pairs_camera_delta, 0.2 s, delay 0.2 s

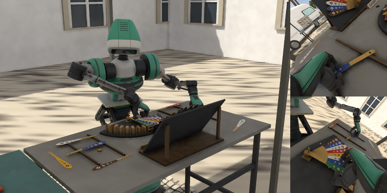R -32 136 2008, -8 91 40, 76 -21 62, 15, tips 17 25 106, 17 67 108, 6 43 70, -10 41 62, -21 40 56. L 322 127 2232, -11 97 23, -35 -25 90, 9, tips 18 -29 107, 18 -62 109, 6 -44 74, -10 -40 65, -21 -39 60. Base. Camera 757, -1 -96 -28

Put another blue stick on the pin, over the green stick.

R: position x=-80 y=-20 z=-76 rotation rx=-3.6 ry=+7.1 rz=-0.3 grip=+2 thumb thumb_x=+0 thumb_y=+0 thumb_z=+0 index index_x=-1 index_y=+3 index_z=+0 middle middle_x=+0 middle_y=+0 middle_z=+4 ring ring_x=+0 ring_y=+0 ring_z=+3 little little_x=+0 little_y=-1 little_z=+3 | L: position x=+0 y=-6 z=-2 grip=-3 thumb thumb_x=+0 thumb_y=-2 thumb_z=-1 index index_x=+0 index_y=+4 index_z=-1 middle middle_x=+0 middle_y=+0 middle_z=-4 ring ring_x=+0 ring_y=+0 ring_z=-4 little little_x=+0 little_y=-1 little_z=-3 | base forward=+0 left=+0 turn_left=+0.0
